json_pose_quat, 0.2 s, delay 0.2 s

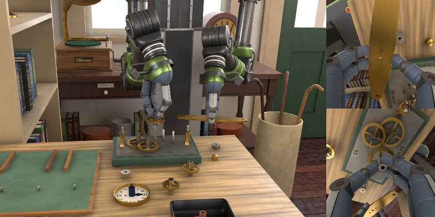R 423 -265 132, -5 -1 -100, -94 -34 5, 2, tips 0 -10 145, 12 9 147, -12 8 147. L 398 -79 88, -2 2 -100, 88 -47 -3, 32, tips 0 25 145, 12 -24 146, -12 -24 146. Base. Camera 1266 -558 441, -89 33 -32, 34 94 2
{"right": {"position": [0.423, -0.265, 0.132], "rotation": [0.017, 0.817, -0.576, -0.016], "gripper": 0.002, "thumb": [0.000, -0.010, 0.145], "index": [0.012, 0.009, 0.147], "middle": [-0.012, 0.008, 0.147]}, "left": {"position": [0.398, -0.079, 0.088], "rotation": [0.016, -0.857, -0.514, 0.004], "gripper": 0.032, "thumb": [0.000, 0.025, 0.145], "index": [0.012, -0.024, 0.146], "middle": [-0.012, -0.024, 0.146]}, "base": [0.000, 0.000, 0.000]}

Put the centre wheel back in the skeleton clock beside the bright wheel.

{"right": {"position": [0.423, -0.265, 0.087], "rotation": [0.016, 0.817, -0.576, -0.015], "gripper": 0.000, "thumb": [0.000, -0.005, 0.144], "index": [0.012, 0.004, 0.145], "middle": [-0.012, 0.004, 0.145]}, "left": {"position": [0.398, -0.079, 0.089], "gripper": 0.017, "thumb": [0.000, 0.006, 0.139], "index": [0.012, -0.009, 0.141], "middle": [-0.012, -0.009, 0.141]}}
